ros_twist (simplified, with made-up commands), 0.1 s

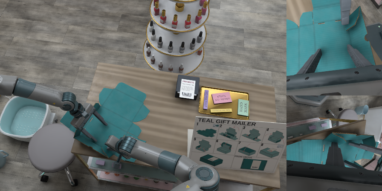R 480 -26 33, 5 50 -87, 7 86 50, 0. L 540 66 19, -5 -52 -85, -100 10 0, 90. Base. Camera 192 -352 1339, 42 20 -88, 40 -92 -1

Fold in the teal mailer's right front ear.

right_twist: {linear: {x: 0.145, y: -0.074, z: 0.085}, angular: {x: -0.23, y: 0.04, z: 0.00}}
right_gripper: {position: 0.000}
left_twist: {linear: {x: 0.000, y: 0.000, z: 0.000}, angular: {x: 0.00, y: 0.00, z: 0.00}}
left_gripper: {position: 0.090}
cmd_vel: {linear: {x: 0.000, y: 0.000}, angular: {z: 0.00}}
